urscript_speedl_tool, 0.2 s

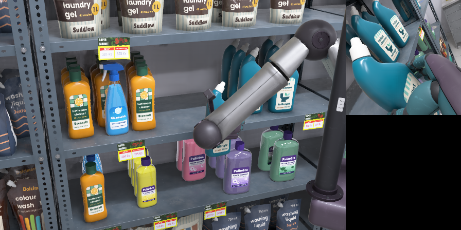R 147 508 1106, -25 35 90, 96 0 27, 85, tips 15 1 124, 20 103 125, 3 99 125, -13 97 122, -27 97 106. Camera 898, 0 41 91, 100 0 0

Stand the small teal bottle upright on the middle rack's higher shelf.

speedl(in_tool([0.176, -0.001, 0.019, 0.00, 0.00, 0.00]), a=5)
rq_move(70)
set_thumb([0.000, 0.000, 0.000])
set_index([0.000, 0.000, 0.000])
set_middle([0.000, 0.000, 0.000])
set_ring([0.000, 0.000, 0.000])
set_little([0.000, 0.000, 0.000])
